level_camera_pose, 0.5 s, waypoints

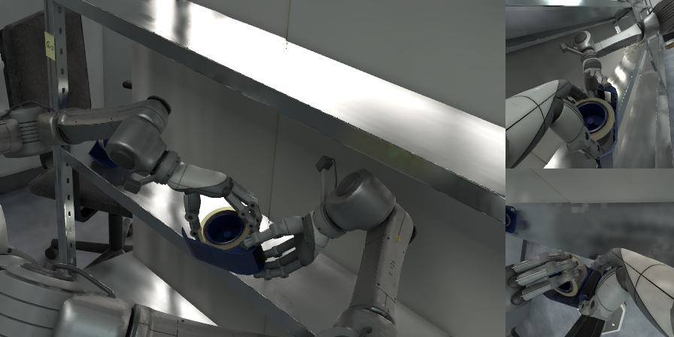R 50 731 1092, -94 33 -6, 26 83 50, 63, tips 13 19 134, 25 99 135, 6 97 135, -12 95 131. L 1 734 1145, 38 92 -10, -92 38 7, 92, tips 10 1 135, 26 -107 135, 8 -106 135, -11 -101 131. Camera 849, 3 46 89, 100 -7 0
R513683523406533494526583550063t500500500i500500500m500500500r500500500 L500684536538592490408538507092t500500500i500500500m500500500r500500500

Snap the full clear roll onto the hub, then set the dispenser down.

R512682523406533494525582552048t506550480i498461494m500474496r500490500 L499680534537593491407537507078t503441493i497535501m498518500r500502500
